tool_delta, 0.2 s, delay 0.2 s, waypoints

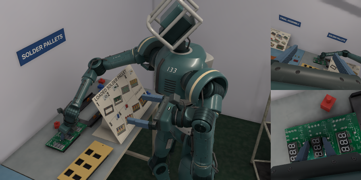R -428 1010 1113, -37 91 19, 45 0 89, 41. L -9 528 700, -91 7 41, 40 -10 91, 110. Base. Camera 1041, -2 55 84, 100 4 0

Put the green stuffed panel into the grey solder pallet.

R500501499500500500460 L499500500 B500500500
